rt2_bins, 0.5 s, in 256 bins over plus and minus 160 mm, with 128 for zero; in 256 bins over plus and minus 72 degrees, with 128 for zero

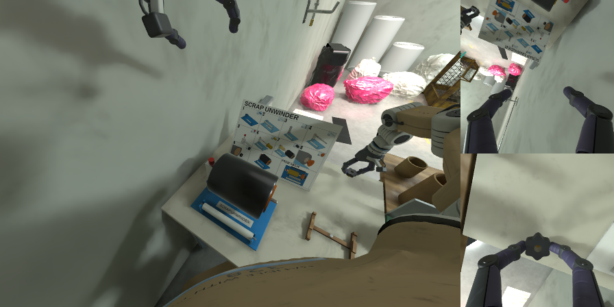R 278 -696 51, 3 1 -100, 50 87 2, 33, tips 0 -24 145, 0 25 146. L 436 -114 565, 55 -51 -67, 47 84 -26, 88, tips 0 53 146, 0 -52 146. Base. Head -21 47. Camera 93 -33 623, 63 -24 -74, -36 -93 0

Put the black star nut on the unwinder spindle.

0 121 194 187 141 102 146 218 128 128 128 128 128 127 127 128 128 128 128 128 77 128 128 128 128 128 128 128 128 128 128 128
